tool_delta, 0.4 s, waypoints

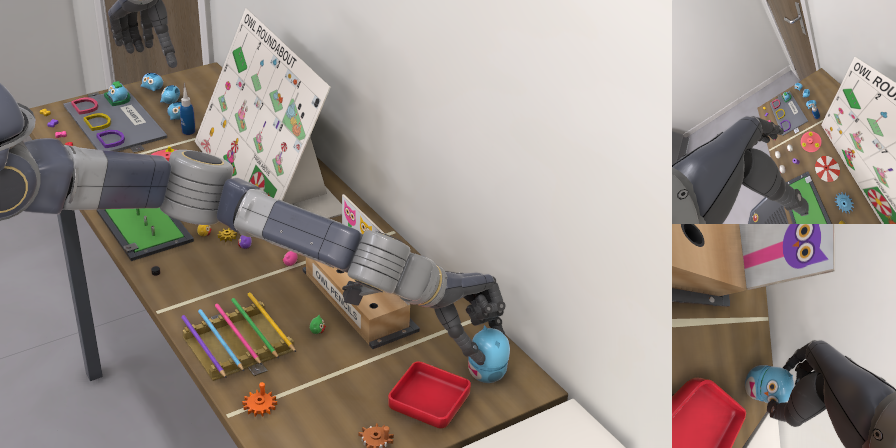R 210 1035 1192, 54 78 -32, 51 0 86, 32, tips 16 15 124, 14 77 125, 6 45 63, -10 43 55, -22 42 51. L -301 811 1670, 18 98 -4, 51 -13 -85, 96, tips 15 12 123, 21 -106 124, 4 -106 125, -13 -107 122, -28 -104 102. Camera 1093, 0 57 82, 100 1 0

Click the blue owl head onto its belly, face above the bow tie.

R508500508500500500485t500524495i503475494m500500500r500500500l501499501 L500500500
